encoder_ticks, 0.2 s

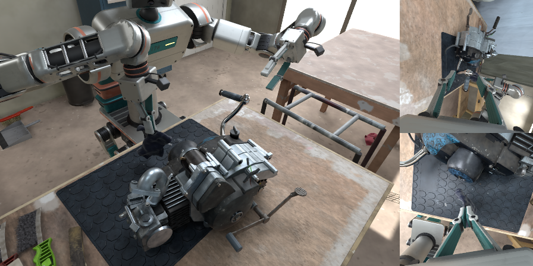R joints 137 56 -89 114 -115 121 -7, 554 -293 156, 10 5 -99, 42 -91 0, 2. L joints 99 33 -42 83 -100 99 14, 693 102 240, 5 -86 -52, -11 -52 85, 63. Torso joints 130. Camera 1092 -623 654, -54 55 -64, 69 72 3
3605,2686,1039,3344,743,3429,1971,2,3176,2424,1573,2991,908,3173,2208,63,130

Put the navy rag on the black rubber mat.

3561,2642,1048,3350,755,3373,1951,0,3125,2485,1626,3154,924,3167,2307,91,130
